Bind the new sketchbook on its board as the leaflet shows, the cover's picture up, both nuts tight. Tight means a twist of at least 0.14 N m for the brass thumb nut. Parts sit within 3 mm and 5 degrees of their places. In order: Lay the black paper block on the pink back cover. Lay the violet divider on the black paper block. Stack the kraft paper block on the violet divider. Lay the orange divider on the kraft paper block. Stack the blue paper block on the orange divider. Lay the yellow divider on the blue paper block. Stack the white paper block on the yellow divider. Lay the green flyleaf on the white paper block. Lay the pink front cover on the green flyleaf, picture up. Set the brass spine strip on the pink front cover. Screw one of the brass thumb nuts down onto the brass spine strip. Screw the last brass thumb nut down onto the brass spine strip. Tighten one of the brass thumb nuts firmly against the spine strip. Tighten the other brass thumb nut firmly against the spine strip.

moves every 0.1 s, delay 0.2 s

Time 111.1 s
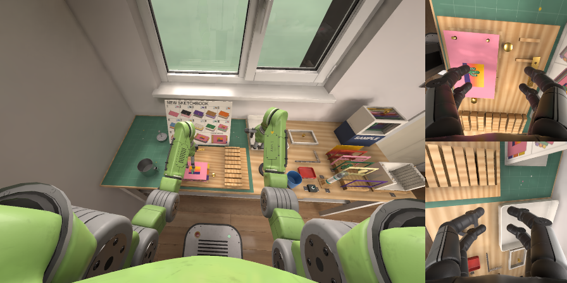C555 R560662364497597526506475597039t519472647i518528647m482528647r482472647e554625275 L470685352500600499500501600093t518557647i518448647m482447647r482552647e457635275 E502555

L506496532501497500500t500492499i500513486m500512489r500487486
L506496532501497500500t500491498i500512488m500513486r500488488
L506497531t500490494i500511492m500511490r500489492
L505497525501498499500t500490491i500510497m500510495r500490497
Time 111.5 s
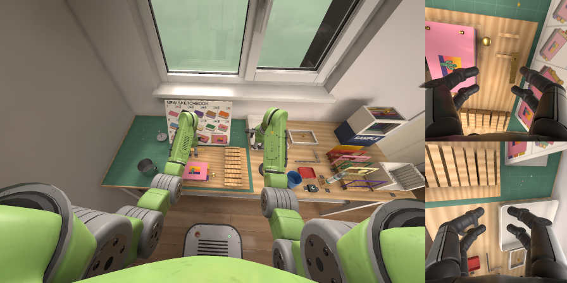C555 R560662364497597526506475597039t519472647i518528647m482528647r482472647e554625275 L473684367499600499495501600063t518546646i518467634m482465636r482532634e460628292 E502555

L504497519501498500500t500489487i500506499m500509498r500494499
L502498510t500489490i500505499m500506499r500496499
L501499504t500491495i500502500r500498500
Lt500494499
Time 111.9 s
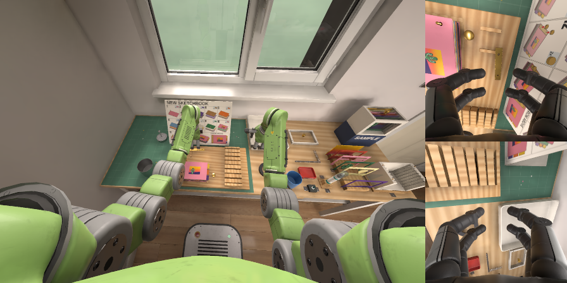C555 R560662364497597526506475597039t519472647i518528647m482528647r482472647e554625274 L475683375499600499493501600038t518531632i518476631m482477631r482524631e461623300 E502555

L499499499501500499500t500495500i500501500m500501500r500499500
R499499499 Lt500495500
Lt500497500
hold
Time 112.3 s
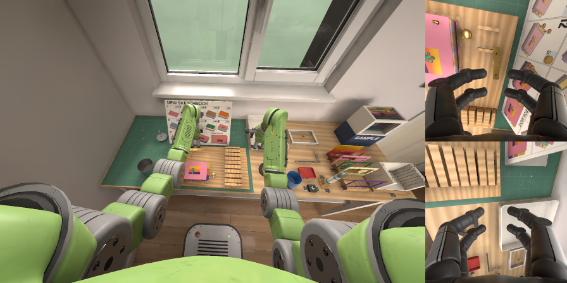C555 R560662364497597526506475597039t519472647i518528647m482528647r482472647e554625274 L475683376500600500493500600029t518523631i518478631m482478630r482522631e461623300 E502555

hold
L500504499500500502500
L500510499500500504500
L500520499500500506500
L500527499500500508500
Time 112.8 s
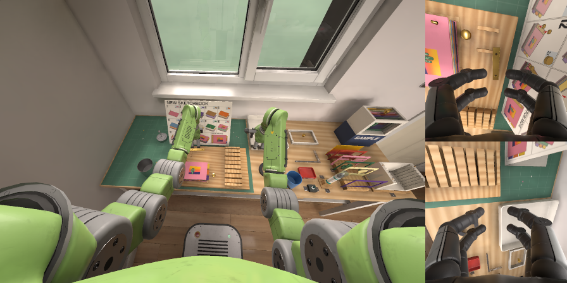C555 R560662364497597526506475597039t519472647i518528647m482528647r482472647e554625274 L475684376498600500493500600028t518522631i518478630m482478630r482522631e461623300 E502555

L500530499500500507500
L500529499500500505500
L500525499
L500520499
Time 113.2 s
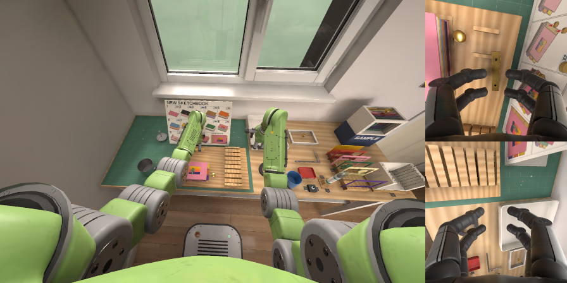C555 R560662364497597526506475597039t519472647i518528647m482528647r482472647e554625274 L474697376488599499493500600028t518522631i518478630m482478630r482522631e464623302 E502555

L500514498
L500508498t500498500i500503500m500503500r500497500
L499504499t500496500i500505500m500505500r500495500
L499502499i500505500m500505500r500495500
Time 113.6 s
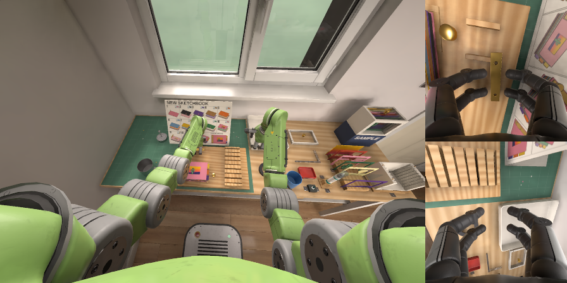C555 R560662364497597526506475597039t519472647i518528647m482528647r482472647e554625274 L474704376488599499493500600027t518521631i518479630m482479630r482522631e465622303 E502555

Lt500496499i500505500m500505500r500495500
Li500505500m500505500r500495500
Lt500497500i500505500m500505500r500495500
Lt500497500i500505500m500502500r500495500
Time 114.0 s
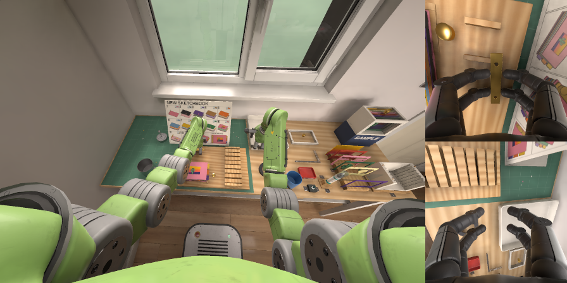C555 R560662364497597526506475597039t519472647i518528647m482528647r482472647e554625274 L474705376488599499493500600017t518517631i518484630m482484630r482516631e465622304 E502555

Lt500496500i500499500m500499500r500500499
Lt500501500i500501499m500501499r500498499
L500499499t500499498i500505497m500505497r500495497
L500497499t500498498i500507497m500507497r500494498
L499494499r500494497
